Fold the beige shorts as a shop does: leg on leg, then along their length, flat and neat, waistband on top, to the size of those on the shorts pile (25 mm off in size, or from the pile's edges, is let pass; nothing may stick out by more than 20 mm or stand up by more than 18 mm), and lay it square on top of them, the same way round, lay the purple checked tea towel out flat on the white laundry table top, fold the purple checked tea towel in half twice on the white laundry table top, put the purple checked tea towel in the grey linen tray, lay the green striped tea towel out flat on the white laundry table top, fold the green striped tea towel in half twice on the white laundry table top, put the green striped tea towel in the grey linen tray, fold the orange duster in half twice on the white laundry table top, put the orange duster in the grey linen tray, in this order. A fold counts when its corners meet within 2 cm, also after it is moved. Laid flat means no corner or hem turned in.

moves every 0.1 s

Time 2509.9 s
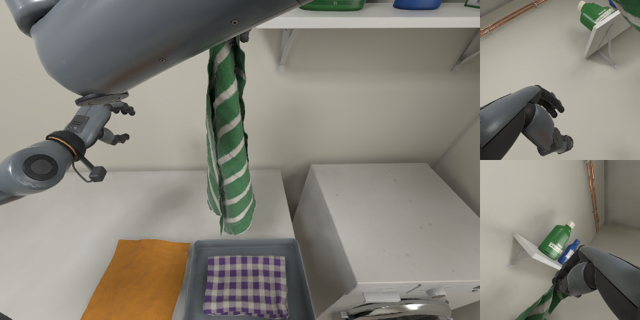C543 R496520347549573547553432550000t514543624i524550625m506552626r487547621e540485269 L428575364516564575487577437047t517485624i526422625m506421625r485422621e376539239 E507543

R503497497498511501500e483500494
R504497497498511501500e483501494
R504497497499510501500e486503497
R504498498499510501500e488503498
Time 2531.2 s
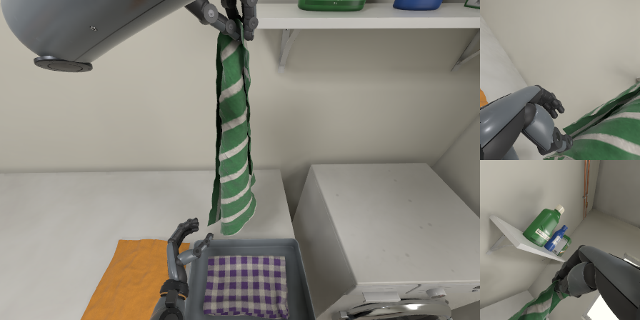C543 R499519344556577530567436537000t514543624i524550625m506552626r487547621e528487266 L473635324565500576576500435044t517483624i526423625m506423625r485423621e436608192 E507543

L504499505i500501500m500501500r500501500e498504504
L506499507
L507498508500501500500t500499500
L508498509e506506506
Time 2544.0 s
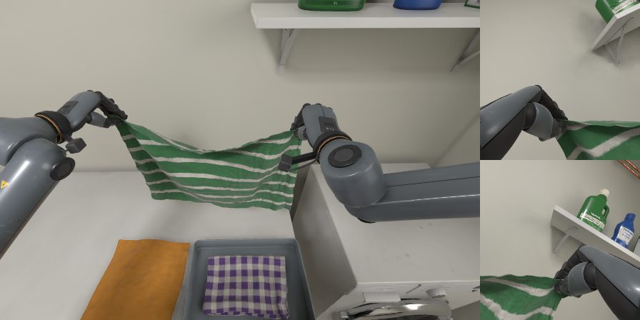C543 R534574355489573567513434574000t513543624i524549625m506553627r487547621e612520268 L423573369527573562495566425000t515459624i524448625m506450624r487452621e386597245 E507543

B480500500
R500498496 B466500500
L499496492 B454500500
B446500500
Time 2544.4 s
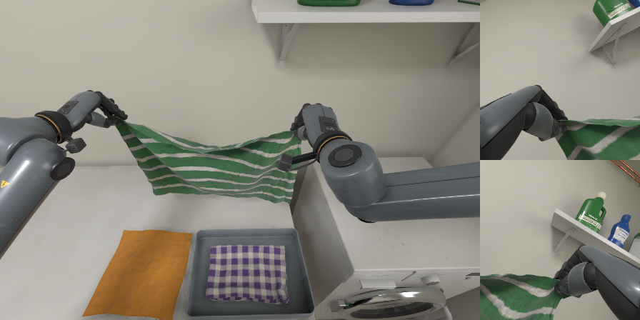C543 R534574355489574567513435575000t513543624i524549625m506553627r487547621e612520266 L423573369527574562495566425000t515459624i524448625m506450624r487452621e385596244 E507543

B441500500
B442500500
B447500500
B456500500
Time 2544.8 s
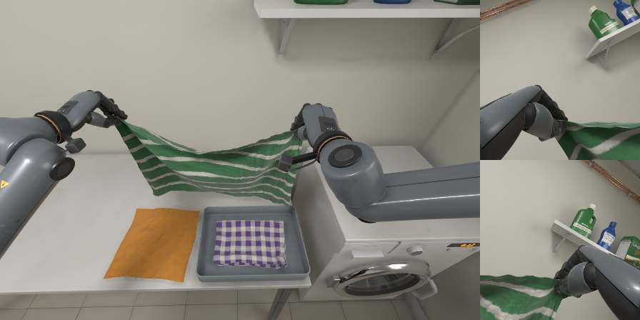C543 R535573355489573567513434574000t513543624i524549625m506553627r487547621e612520269 L423572370527573563495566425000t515459624i524448625m506450624r487452621e386597247 E507543

B467500500
B481500500
hold
B500500504
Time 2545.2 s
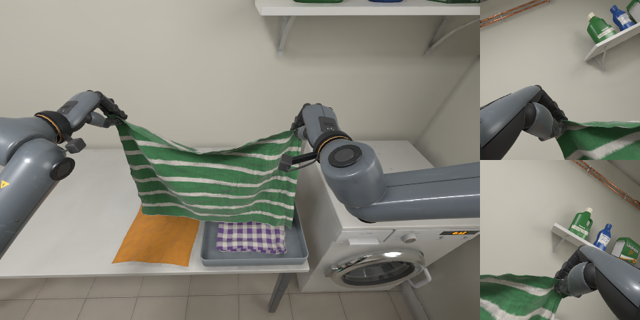C543 R535573356489573567513434574000t513543624i524549625m506553627r487547621e612520270 L423572370527573563495566425000t515459624i524448625m506450624r487452621e386597247 E507543

B501500511
B501500519
B500500526
L497498495 B500500531
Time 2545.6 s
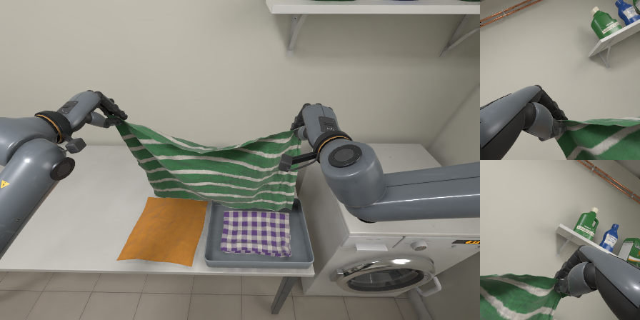C543 R534574355489574567514435574000t513543624i524549625m506553627r487547621e611520268 L423573369527573562495566425000t515459624i524448625m506450624r487452621e385596243 E507543

R498499498 B500500537
R499500501 B500500542
B500500548
R500500501500499500500 B500500552
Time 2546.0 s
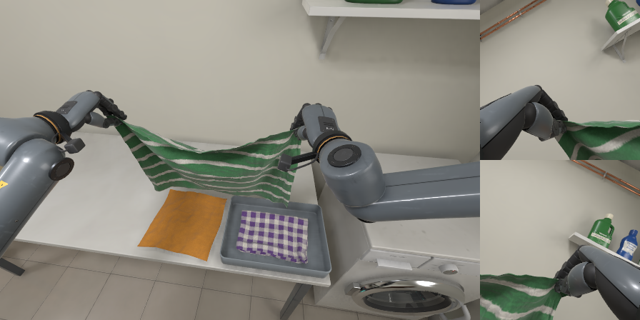C543 R534574355489574567514434574000t513543624i524549624m506554627r487547621e611520268 L422573369527573562495566425000t515459624i524448626m506450624r487452621e385596245 E507543

B500500557
L498499498 B500500562
B500500567
R499500500 B500500571
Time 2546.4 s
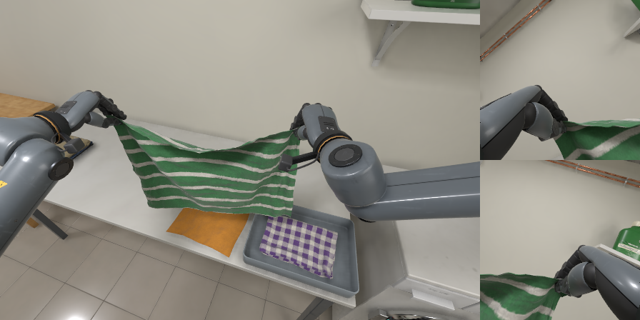C543 R534574355488573567513434574000t513543624i524549624m506554627r487547621e612520268 L422573369527573562495566425000t515459624i524448626m506450624r487452621e385596245 E507543

L500500500 B500500574
B500500577
B500500579
B500500581
